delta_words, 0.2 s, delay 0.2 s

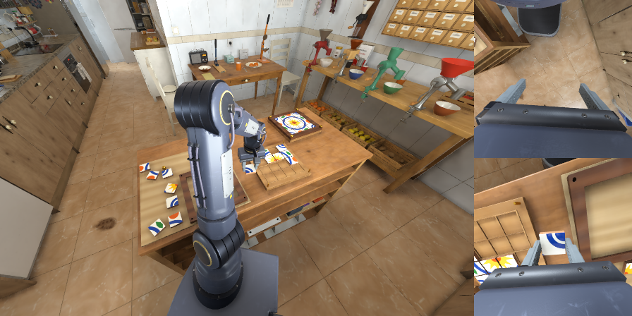R 61 580 479, -1 100 0, -97 -1 -23, 48. L -462 343 -175, 0 100 0, -20 0 -98, 110. Base. Head -79 47. Camera 666, 0 73 68, 100 0 0

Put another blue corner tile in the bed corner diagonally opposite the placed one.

R right 100 down 16 near 12 ccw 7 close 9 L away 1 B500500500
